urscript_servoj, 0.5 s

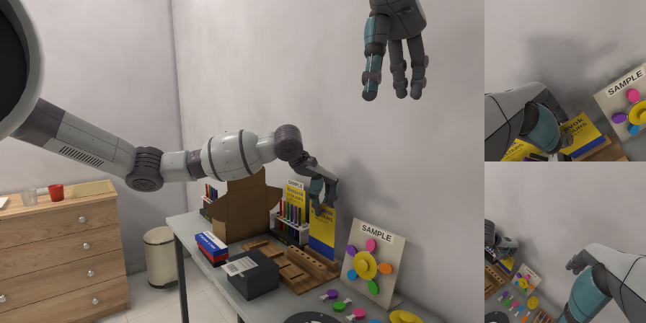R joints 2 120 12 117 93 -48 41, 601 -415 546, 0 0 -100, 100 0 0, 119, tips 21 -14 152, 30 130 154, 6 130 155. L joints 64 6 -56 75 21 -76 42, 812 -141 192, 0 0 -100, -98 18 0, 6, tips 22 -45 154, 30 -72 155, 6 -72 155. Torso joints 552. Base. Camera 77 -639 542, 63 75 -21, 76 -65 -4
servoj([0.0324, 2.0861, 0.2090, 2.0420, 1.6279, -0.8364, 0.7136]) # right
rq_move(0) # right
set_thumb([0.021, -0.014, 0.152]) # right
set_index([0.030, 0.130, 0.154]) # right
set_middle([0.006, 0.130, 0.155]) # right
servoj([1.1189, 0.0977, -0.9769, 1.3067, 0.3653, -1.3184, 0.7347]) # left
rq_move(241) # left
set_thumb([0.022, -0.045, 0.154]) # left
set_index([0.030, -0.072, 0.155]) # left
set_middle([0.006, -0.072, 0.155]) # left
set_torso([0.552])
set_base([0.000, 0.000, 0.0000])

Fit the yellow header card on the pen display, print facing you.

servoj([0.0375, 2.0853, 0.2084, 2.0436, 1.6281, -0.8383, 0.7138]) # right
servoj([1.1447, 0.1041, -0.9778, 1.3302, 0.3860, -1.3499, 0.7396]) # left
rq_move(255) # left
set_thumb([0.023, -0.057, 0.150]) # left
set_index([0.030, -0.063, 0.153]) # left
set_middle([0.006, -0.066, 0.153]) # left
set_base([0.000, 0.000, -0.0001])
